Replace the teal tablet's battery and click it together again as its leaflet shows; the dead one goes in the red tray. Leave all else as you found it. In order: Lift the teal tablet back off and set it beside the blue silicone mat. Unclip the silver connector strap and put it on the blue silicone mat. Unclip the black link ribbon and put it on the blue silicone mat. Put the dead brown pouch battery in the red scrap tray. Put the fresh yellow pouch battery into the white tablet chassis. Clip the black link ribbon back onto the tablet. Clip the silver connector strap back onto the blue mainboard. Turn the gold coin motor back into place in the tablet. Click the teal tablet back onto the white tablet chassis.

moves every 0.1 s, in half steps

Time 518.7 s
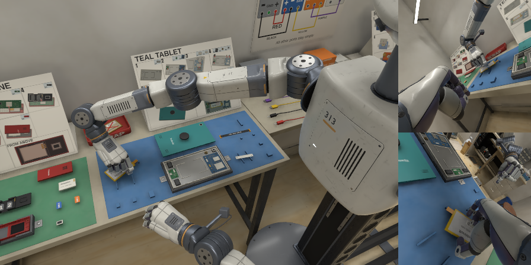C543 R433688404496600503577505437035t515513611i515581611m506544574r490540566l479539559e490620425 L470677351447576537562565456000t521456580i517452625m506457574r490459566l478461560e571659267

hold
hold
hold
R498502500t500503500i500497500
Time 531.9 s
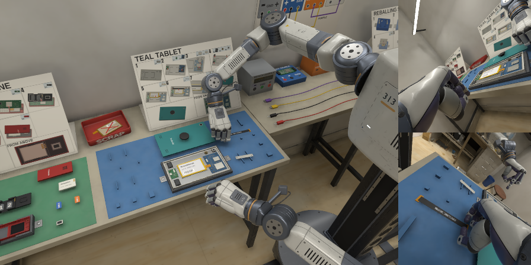C543 R525692445500600500530500404003t517534606i518560607m506543574r490540566l478539560e574607507 L512677369447576537562565456000t521456580i517452625m506457574r490459566l478461560e613659285

Rt500497500i500496500
Rt500496500i500496501
Ri500496501
Ri500496500
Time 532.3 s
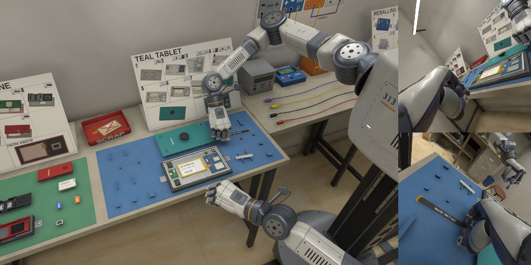C543 R525692445500600500530500404003t517531606i519555608m506543574r490540566l478539560e573607507 L512677369447576537562565456000t521456580i517452625m506457574r490459566l478461560e613659285

Rt500501500i500499500
Rt501504499i501498498m500500499r500500499l500500499
R500502500t501506498i501497498m500500497r500500497l501500497
hold
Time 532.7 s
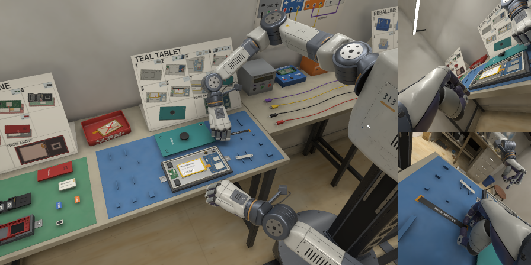C543 R525692445500600500530500404001t518533606i519554608m506543573r490540565l478539559e574607507 L512677369447576537562565456000t521456580i517452625m506457574r490459566l478461560e613659285

Rt500502499m500500497r500500497
Rm500500497r500500497l500500498
Rm500500497l500500498
hold
Rm500500497r500501498l500501498
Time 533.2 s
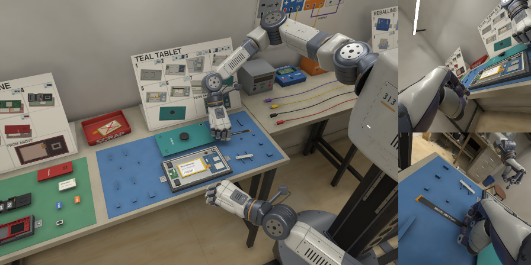C543 R525692445500600500530500404000t518534606i519554608m506543568r490540561l479539555e574607507 L512677369447576537562565456000t521456580i517452625m506457574r490459566l478461560e613659285

hold
R500500500
R500496500m500501499r500501499l500501499
R500488500
